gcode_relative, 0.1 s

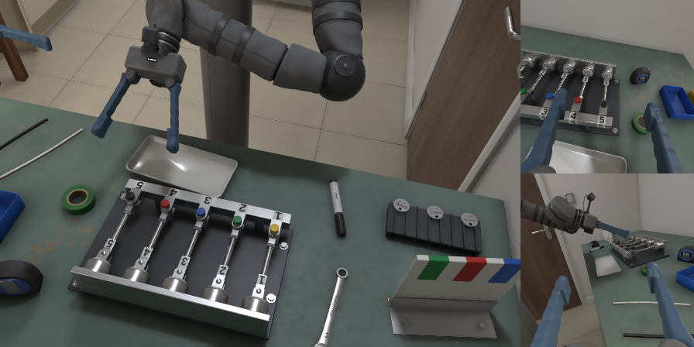R 451 -270 158, 16 98 -8, 99 -16 -2, 124. L 567 70 167, 86 9 -50, 11 -99 0, 124. Camera 1017 443 738, -61 -19 -77, -34 94 4

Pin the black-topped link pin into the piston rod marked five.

M2
